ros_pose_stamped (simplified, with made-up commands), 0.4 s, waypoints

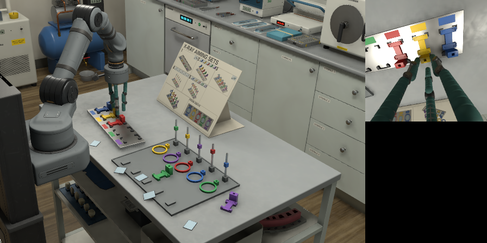R 483 326 43, 0 0 -100, -38 92 0, 34. Base. Camera -405 -1285 951, 54 70 -47, 80 -60 2
pose: {position: {x: 0.4828, y: 0.3264, z: 0.0435}, orientation: {x: -0.195, y: 0.981, z: -0.001, w: 0.001}}
gripper: {position: 0.0345}
base: {forward: 0.0000, left: 0.0000, turn_left: 0.000}

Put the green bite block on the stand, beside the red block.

pose: {position: {x: 0.4837, y: 0.3258, z: 0.0536}, orientation: {x: -0.195, y: 0.981, z: -0.001, w: 0.002}}
gripper: {position: 0.0423}
base: {forward: -0.0001, left: 0.0000, turn_left: 0.000}
